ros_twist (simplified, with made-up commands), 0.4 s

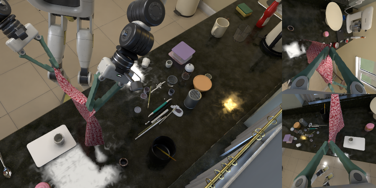R 541 137 322, 24 66 -71, 87 -47 -14, 1. L 707 312 379, 53 -44 -73, 25 -74 63, 1. Camera 1053 414 1065, -52 6 -85, -8 99 12

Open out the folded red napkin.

right_twist: {linear: {x: 0.047, y: -0.042, z: 0.041}, angular: {x: -0.26, y: 0.17, z: -0.31}}
right_gripper: {position: 0.000}
left_twist: {linear: {x: 0.055, y: -0.032, z: -0.041}, angular: {x: 0.02, y: 0.09, z: 0.50}}
left_gripper: {position: 0.000}
